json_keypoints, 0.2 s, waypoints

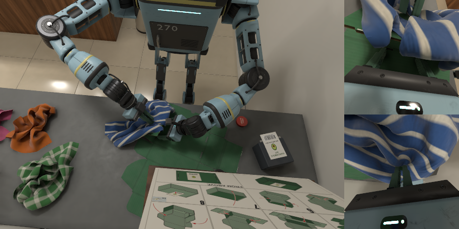R 499 -84 91, 18 61 -77, -96 29 1, 8. L 507 -21 18, -17 -65 -74, -97 25 0, 80. Base. Camera 858 29 896, -44 -2 -90, -10 99 3
{"right": {"points": [477.8, -158.0, 183.5, 512.2, -88.4, 91.0, 485.5, -80.4, 91.2]}, "left": {"points": [527.6, 57.0, 106.7, 458.8, -8.7, 18.2, 555.3, -34.1, 18.3]}, "base": [0.0, 0.0, 0.000]}

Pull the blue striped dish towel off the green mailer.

{"right": {"points": [480.4, -149.9, 164.7, 515.3, -80.7, 72.0, 487.6, -72.4, 72.3]}, "left": {"points": [526.2, 55.9, 98.7, 456.7, -8.5, 9.6, 553.8, -34.1, 9.0]}, "base": [-0.1, 0.0, 0.000]}
